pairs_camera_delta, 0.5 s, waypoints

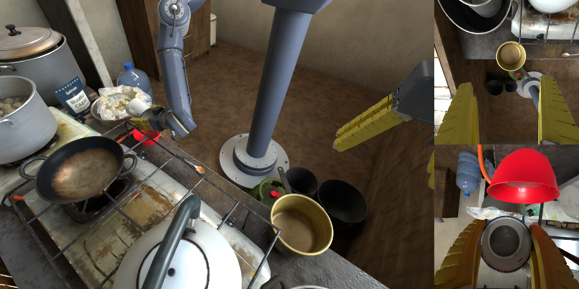R -304 -117 843, -77 -17 61, -57 61 -55, 79. L 276 27 338, -3 66 75, -85 -41 32, 110. Camera 695, 3 -66 -75

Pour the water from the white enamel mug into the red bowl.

R: position x=+47 y=+10 z=-20 rotation rx=-9.6 ry=+6.7 rz=-3.4 grip=-10
